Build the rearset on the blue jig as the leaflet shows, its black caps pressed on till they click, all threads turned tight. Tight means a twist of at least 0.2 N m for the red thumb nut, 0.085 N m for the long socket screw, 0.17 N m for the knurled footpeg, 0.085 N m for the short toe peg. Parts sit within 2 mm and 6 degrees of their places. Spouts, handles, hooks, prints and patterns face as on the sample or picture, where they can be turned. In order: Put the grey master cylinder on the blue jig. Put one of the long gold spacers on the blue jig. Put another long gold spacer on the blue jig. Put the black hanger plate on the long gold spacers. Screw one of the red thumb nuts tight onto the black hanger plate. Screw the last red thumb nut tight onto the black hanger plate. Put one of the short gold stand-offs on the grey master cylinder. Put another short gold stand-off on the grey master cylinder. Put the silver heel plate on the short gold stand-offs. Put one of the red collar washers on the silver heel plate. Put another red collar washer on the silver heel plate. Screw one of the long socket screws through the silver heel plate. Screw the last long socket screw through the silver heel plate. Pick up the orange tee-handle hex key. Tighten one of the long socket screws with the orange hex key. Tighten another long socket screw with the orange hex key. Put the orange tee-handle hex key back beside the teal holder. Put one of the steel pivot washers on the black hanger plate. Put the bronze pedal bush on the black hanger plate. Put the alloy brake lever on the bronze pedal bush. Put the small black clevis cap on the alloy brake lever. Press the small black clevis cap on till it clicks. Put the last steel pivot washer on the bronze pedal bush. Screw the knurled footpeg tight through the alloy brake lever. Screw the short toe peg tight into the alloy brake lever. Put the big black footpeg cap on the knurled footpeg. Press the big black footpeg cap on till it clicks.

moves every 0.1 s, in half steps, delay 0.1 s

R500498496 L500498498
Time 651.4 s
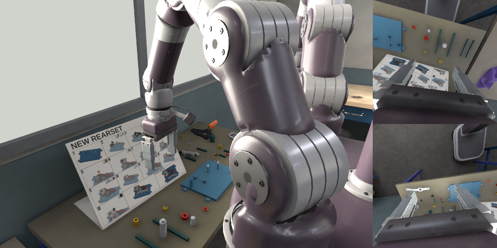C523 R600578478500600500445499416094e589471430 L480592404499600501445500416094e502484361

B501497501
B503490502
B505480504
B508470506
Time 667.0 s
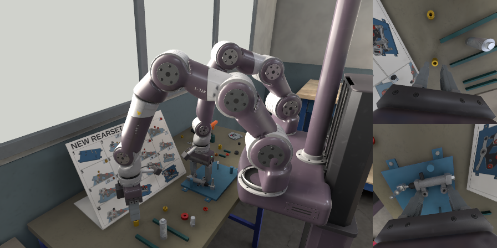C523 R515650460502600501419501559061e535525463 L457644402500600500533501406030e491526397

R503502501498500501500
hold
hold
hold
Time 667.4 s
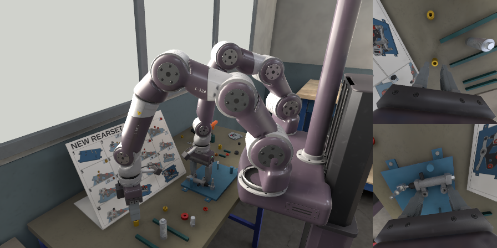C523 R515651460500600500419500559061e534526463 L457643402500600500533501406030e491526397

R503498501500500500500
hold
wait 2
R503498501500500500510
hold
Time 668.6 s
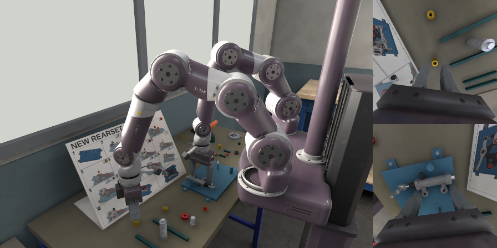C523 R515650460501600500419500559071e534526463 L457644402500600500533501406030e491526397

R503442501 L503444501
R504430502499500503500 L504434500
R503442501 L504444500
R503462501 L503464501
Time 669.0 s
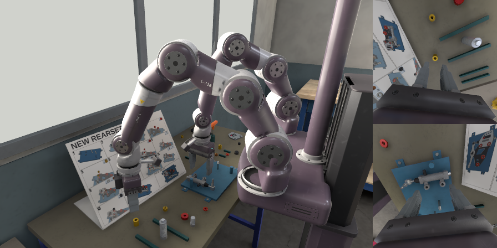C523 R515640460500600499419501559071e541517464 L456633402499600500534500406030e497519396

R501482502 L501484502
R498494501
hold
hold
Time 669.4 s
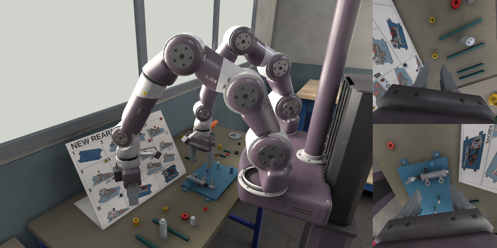C523 R515635460500600499420501559071e545514465 L456629402499600500534500406030e499516396

hold
hold
R503498501 B499496504
B497484515
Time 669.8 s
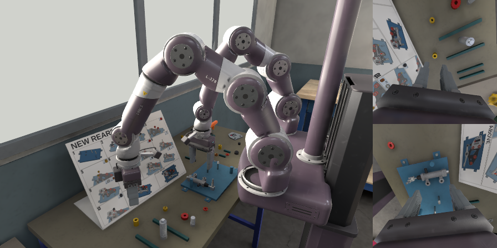C523 R515635460500600499419501559071e545514464 L457628402499600500534500406030e499516396

L504496502 B494469529
B491456540
B490449547
B490449547
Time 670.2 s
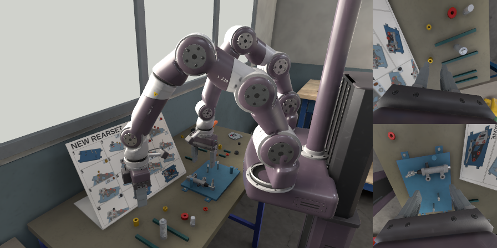C523 R519635463501600500415501553071e549513471 L465629401499600500541500409030e509516399

B491457539
B494470528
B498487513
hold
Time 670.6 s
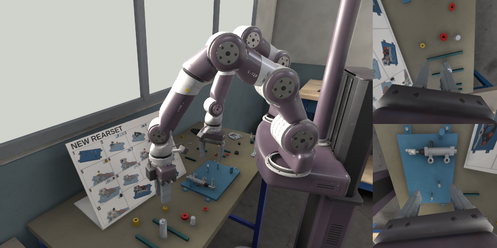C523 R527634472500600499410501543071e554514481 L481628404499600499552500414030e523516405

hold
hold
hold
R506498504500500500500
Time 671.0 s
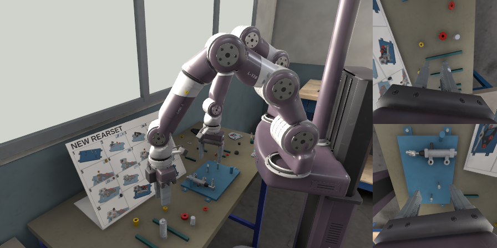C523 R526635471501600500409501542071e554513481 L480629402499600500552500415030e523516405

hold
hold
hold
hold
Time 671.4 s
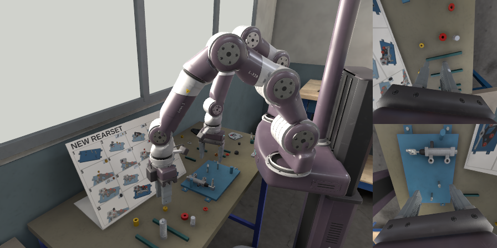C523 R527635471501600500409501542071e554514481 L481628403499600499552500415030e523516405

R508494514500496500497 L492494501
R513490534500492500500 L478492500
R522494564500486500493 L453502501500502500500
R531500591500478500484 L429516499
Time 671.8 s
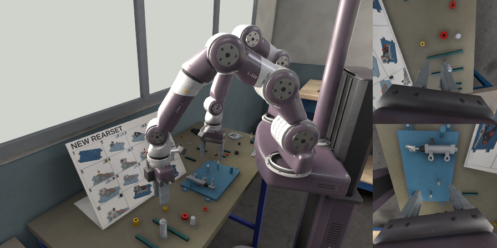C523 R528634474501600500408501539068e555512483 L478628402499600500552500415030e523517405

R535508609500474500500 L418532499501504502500
R540512615501472502492 L420544498
R543514618503472501500 L444550498
R542514617502472499492 L470548499
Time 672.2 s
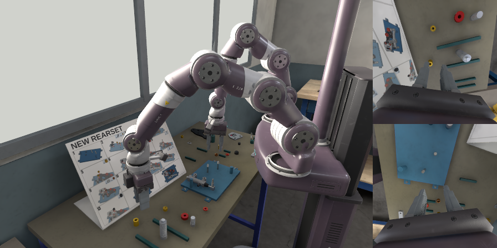C523 R534635496500600499402500522044e557511497 L462634402500600500550500413030e512529404

R542518615502472499500 L487538501
R539520607502474499495 L496524501
R534524594504478499500 L502512499
R527526577504482500500
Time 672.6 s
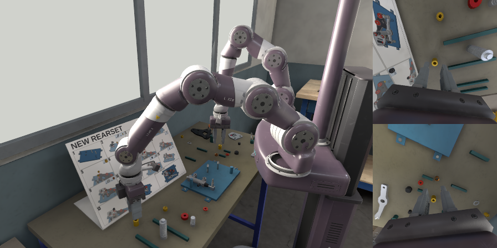C523 R542639520500600498400500502031e558513515 L457643402499600500550500414030e507537404

R517524549503488501500
R510518526500494500500
R504510511
R503504503
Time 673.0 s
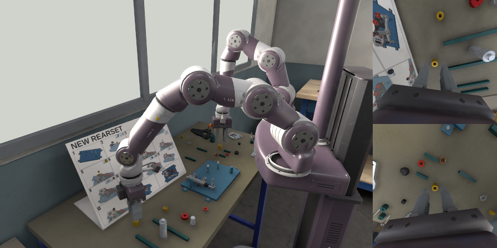C523 R546644531500600499400500492031e558518525 L457643402499600500550501413030e507537404

hold
hold
R502510499502498499500
R501522497
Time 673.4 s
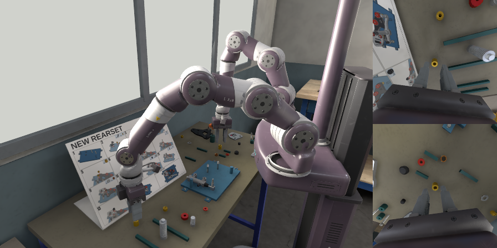C523 R546645532500600499400500492031e558518525 L457643402499600500550501413030e507537404

R499532498
R500532500
R502524499e496526501 Le500500500
R504514499e503516497 Le500500500
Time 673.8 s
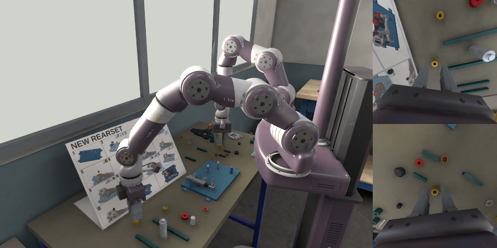C523 R546651532501600500400501491031e554524527 L457644402499600500550501413030e507537404

hold
R502500499
hold
R502500499500500500470 L501498502
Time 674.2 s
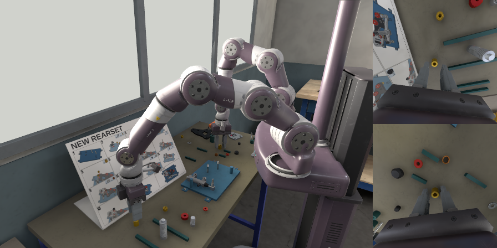C523 R546653531501600500400501491031e555526526 L457643402499600500550501414030e507537404

hold
R503498501
L502498499
hold
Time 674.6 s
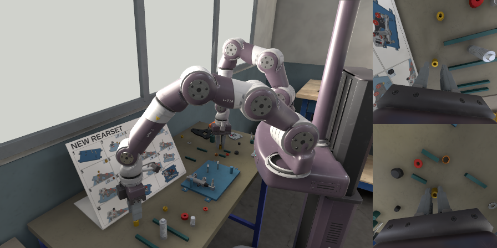C523 R546653532501600500400501491017e555526526 L457643402499600500550501413030e507537404

hold
R502482499
R500464494
R488452462
R473450425
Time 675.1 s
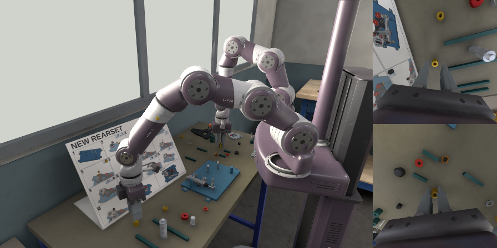C523 R546649531501600500400501492017e556523525 L457643402499600500550500414030e507537404

R463458398
R458468385
R457474382
R458478379
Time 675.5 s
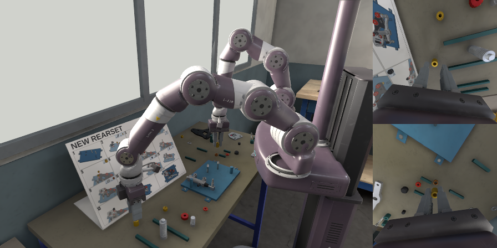C523 R538640512501600501400501492017e556515507 L457644402499600500550501414030e507537404

R459480381
R458484385
R463492398
R470500415498500501500
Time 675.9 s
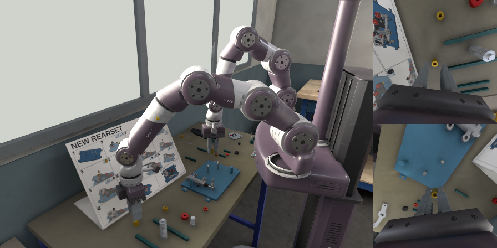C523 R529636487501600501400501492017e556514490 L457643402499600500550501414030e507537404

R480508443
R490514469499500503500
R498510490
hold
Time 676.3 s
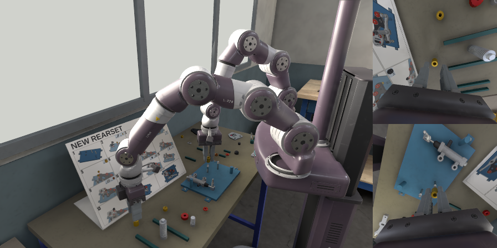C523 R524638473500600501400501491017e553517482 L457644402499600500550501414030e507537404

hold
R501504502
R501510502
R501512502
